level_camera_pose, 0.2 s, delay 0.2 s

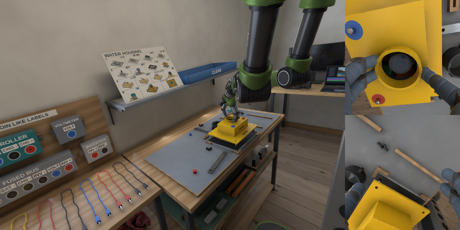R 427 407 1128, -1 100 -1, 99 1 -14, 110, tips 0 -64 146, 12 63 146, -12 62 147. L 301 431 959, 1 100 -2, -44 2 90, 56, tips 0 32 143, 12 -41 147, -12 -41 146. Base. Camera 586, -5 35 94, 99 16 0
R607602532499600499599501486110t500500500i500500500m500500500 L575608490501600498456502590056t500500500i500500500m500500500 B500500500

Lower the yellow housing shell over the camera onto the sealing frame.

L575610490502600496455505589041t500462484i500538489m500539489
